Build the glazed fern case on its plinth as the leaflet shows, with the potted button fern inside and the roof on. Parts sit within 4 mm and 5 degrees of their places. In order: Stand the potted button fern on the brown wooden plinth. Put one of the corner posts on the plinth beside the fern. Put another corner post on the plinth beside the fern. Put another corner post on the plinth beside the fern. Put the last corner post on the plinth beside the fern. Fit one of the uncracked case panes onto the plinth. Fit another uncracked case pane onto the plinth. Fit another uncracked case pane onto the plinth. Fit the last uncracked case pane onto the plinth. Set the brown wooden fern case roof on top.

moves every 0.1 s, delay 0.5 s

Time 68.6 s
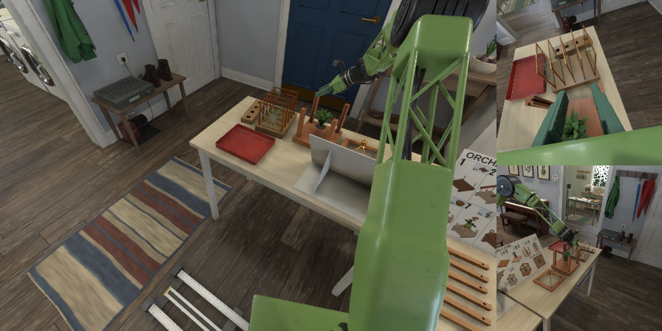C547 R576640501438568540554500584040e589532383

R460508515500498500500
R468506512500499500497
R479503508
R491501503
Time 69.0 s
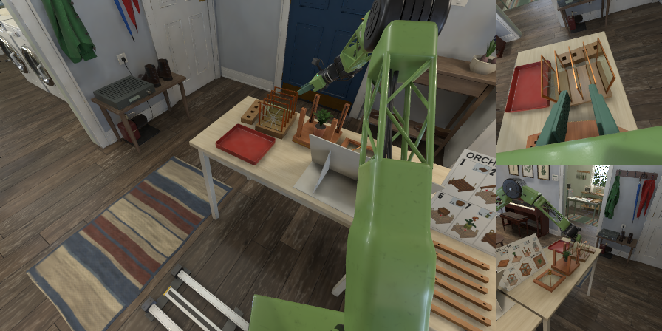C547 R556642508437568536550500587029e577537389

hold
hold
R500500500
R498506501
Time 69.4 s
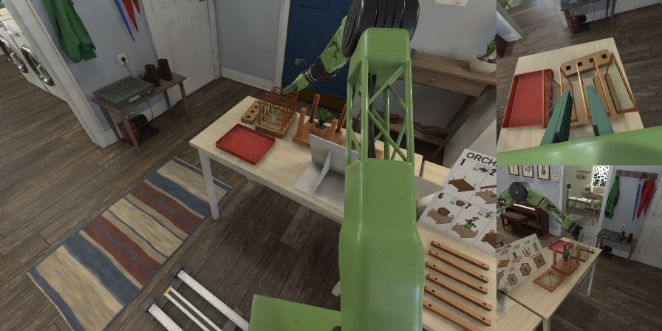C547 R542644513436569535548500588026e569541393

R494516502
R492524504
R492526504
R493523503
